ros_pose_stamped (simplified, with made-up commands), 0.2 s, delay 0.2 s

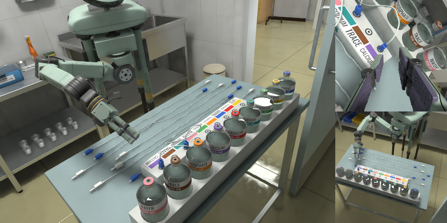R 787 -60 171, 58 54 -61, 80 -23 55, 26. Base. Camera 1464 -99 666, -82 21 -53, 31 94 -12
pose: {position: {x: 0.7865, y: -0.0599, z: 0.1714}, orientation: {x: 0.650, y: 0.619, z: 0.442, w: 0.003}}
gripper: {position: 0.0259}
base: {forward: 0.0000, left: 0.0000, turn_left: 0.000}

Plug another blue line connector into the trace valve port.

pose: {position: {x: 0.7997, y: -0.0948, z: 0.1573}, orientation: {x: 0.628, y: 0.706, z: 0.322, w: 0.053}}
